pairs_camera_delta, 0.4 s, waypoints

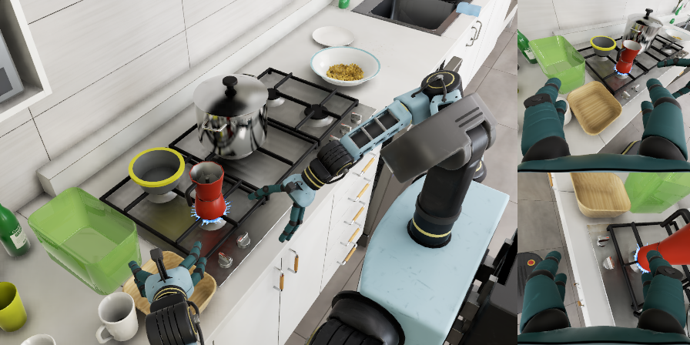R 31 109 1212, -68 65 33, -57 -76 30, 112, tips 19 -66 131, 19 66 131, -19 66 131, -19 -66 131. L -181 183 960, -20 -28 94, 95 -27 12, 112, tips 19 66 131, 19 -66 131, -19 -66 131, -19 66 131. Camera 1067, -1 -73 -69

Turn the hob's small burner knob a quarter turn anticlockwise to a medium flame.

done
